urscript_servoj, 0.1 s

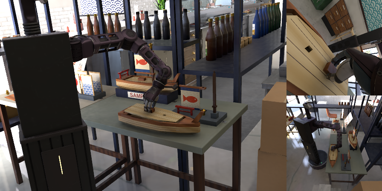R joints 103 71 121 83 -140 -73 105, -14 -487 94, 29 16 -94, -50 86 -1, 22, tips 12 16 104, 21 51 105, 6 51 105, -9 36 47, -18 35 43. Torso joints 704. Base. Camera -1334 80 629, 88 -36 -30, -40 -91 -8
servoj([1.7914, 1.2359, 2.1079, 1.4526, -2.4355, -1.2666, 1.8246])
rq_move(184)
set_thumb([0.012, 0.016, 0.104])
set_index([0.021, 0.051, 0.105])
set_middle([0.006, 0.051, 0.105])
set_ring([-0.009, 0.036, 0.047])
set_little([-0.018, 0.035, 0.043])
set_torso([0.704])
set_base([0.000, 0.000, 0.0000])

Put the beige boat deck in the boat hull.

servoj([1.7757, 1.2757, 2.1232, 1.4045, -2.4534, -1.2752, 1.8314])
rq_move(231)
set_thumb([0.015, 0.041, 0.097])
set_index([0.018, 0.039, 0.101])
set_middle([0.005, 0.041, 0.100])
set_ring([-0.009, 0.036, 0.046])
set_little([-0.018, 0.034, 0.043])
set_base([0.000, 0.000, 0.0003])
